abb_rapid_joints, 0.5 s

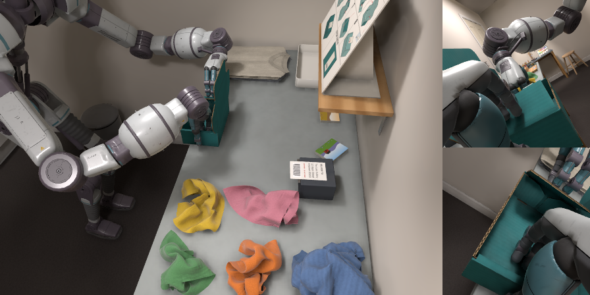R joints 70 31 -53 93 74 -78 -43, 686 -47 826, 0 -12 -99, 2 99 -12, 48, tips 21 21 153, 30 90 153, 6 89 153. L joints 48 32 -16 89 104 -78 -69, 685 156 887, 4 -56 -83, -7 82 -56, 48, tips 21 -23 153, 30 -88 154, 6 -94 154. Torso joints 473. Base. Camera 1022 -958 1728, -19 68 -71, 98 21 -7
T_ROB_R: MoveAbsJ [69.7,30.8,-52.5,93.1,73.6,-78.4,-42.5], vmax, fine, tool0;
T_ROB_R: g_MoveTo 48.2;
T_ROB_R: Set_thumb [21.4,20.9,153.0];
T_ROB_R: Set_index [29.8,90.3,153.2];
T_ROB_R: Set_middle [5.9,88.7,153.4];
T_ROB_L: MoveAbsJ [48.3,32.4,-16.2,89.4,103.9,-78.1,-69.2], vmax, fine, tool0;
T_ROB_L: g_MoveTo 48.0;
T_ROB_L: Set_thumb [21.2,-22.8,153.3];
T_ROB_L: Set_index [29.7,-88.3,153.7];
T_ROB_L: Set_middle [5.6,-94.0,154.5];
Set_torso [472.7];
Set_base [0.0,0.0,0.0];

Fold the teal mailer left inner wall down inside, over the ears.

T_ROB_R: MoveAbsJ [69.8,30.4,-53.5,92.5,72.3,-78.5,-42.6], vmax, fine, tool0;
T_ROB_R: g_MoveTo 48.3;
T_ROB_R: Set_thumb [21.3,24.2,153.3];
T_ROB_R: Set_index [29.7,94.3,154.2];
T_ROB_R: Set_middle [5.9,91.5,153.9];
T_ROB_L: MoveAbsJ [48.1,31.1,-16.9,88.9,103.4,-77.1,-70.0], vmax, fine, tool0;
T_ROB_L: g_MoveTo 50.8;
T_ROB_L: Set_thumb [21.0,-23.1,153.3];
T_ROB_L: Set_index [29.7,-94.4,154.6];
T_ROB_L: Set_middle [6.0,-93.8,154.3];
Set_torso [471.8];
